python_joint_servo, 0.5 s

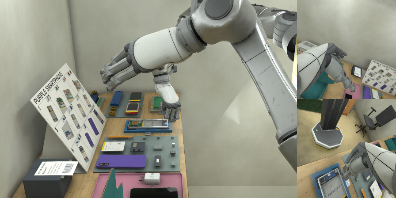R joints 86 74 -115 98 -51 50 72, 515 -306 62, 19 -17 -97, -51 82 -24, 4, tips 17 36 123, 19 65 124, 7 47 80, -10 43 71. L joints 43 64 -4 131 65 -84 104, 612 264 441, 33 -71 -62, -89 -45 5, 104, tips 9 10 133, 25 -112 135, 7 -113 135, -11 -113 131. Torso joints 722. Base. Camera 580 985 653, 1 -93 -36, -100 1 -4
right.servo_j([1.493, 1.284, -2.009, 1.705, -0.890, 0.874, 1.252])
right.gripper.move(0.004)
right.move_thumb(0.017, 0.036, 0.123)
right.move_index(0.019, 0.065, 0.124)
right.move_middle(0.007, 0.047, 0.080)
right.move_ring(-0.010, 0.043, 0.071)
left.servo_j([0.757, 1.123, -0.066, 2.290, 1.127, -1.472, 1.807])
left.gripper.move(0.104)
left.move_thumb(0.009, 0.010, 0.133)
left.move_index(0.025, -0.112, 0.135)
left.move_middle(0.007, -0.113, 0.135)
left.move_ring(-0.011, -0.113, 0.131)
torso.move(0.722)
base.move(0.000, 0.000, 0.000)

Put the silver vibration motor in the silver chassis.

right.servo_j([1.555, 1.183, -2.008, 1.758, -1.036, 0.928, 1.169])
right.move_thumb(0.017, 0.037, 0.123)
right.move_index(0.018, 0.065, 0.123)
right.move_middle(0.007, 0.046, 0.079)
